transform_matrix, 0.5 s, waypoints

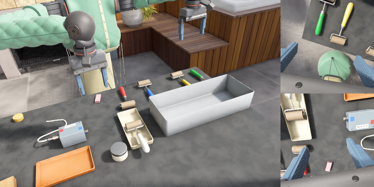R 846 -235 997, 2 0 -100, -2 -100 0, 73. L 721 286 1031, 0 0 -100, 0 -100 0, 110. Camera 1480 -357 1390, -74 35 -57, 47 88 -7
right matrix: 1.000 -0.016 0.017 0.846 -0.016 -1.000 -0.001 -0.235 0.017 0.001 -1.000 0.997; gripper: 0.073
left matrix: 1.000 0.000 -0.002 0.721 0.000 -1.000 0.000 0.286 -0.002 0.000 -1.000 1.031; gripper: 0.110

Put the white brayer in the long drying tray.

right matrix: 0.981 -0.136 0.136 0.934 -0.135 -0.991 -0.015 -0.136 0.136 -0.003 -0.991 0.889; gripper: 0.035
left matrix: 1.000 0.000 -0.001 0.721 0.000 -1.000 0.000 0.286 -0.001 0.000 -1.000 1.030
